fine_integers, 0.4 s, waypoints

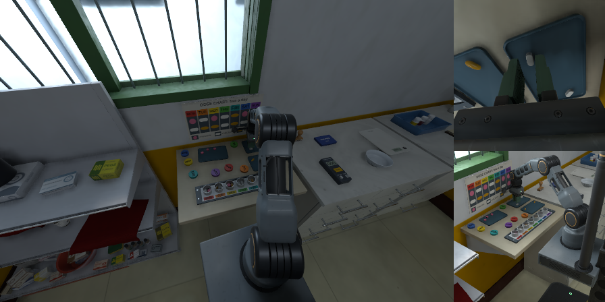R 576 -181 47, 0 0 -100, 97 -24 0, 18. Base. Camera 16 142 649, 66 -21 -72, -30 -95 0
57552,-18079,4700,-24741,-19314,-30,1822,0,0,0

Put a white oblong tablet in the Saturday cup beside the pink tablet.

57557,-18125,2107,-24709,-19341,-19,1522,5,0,2
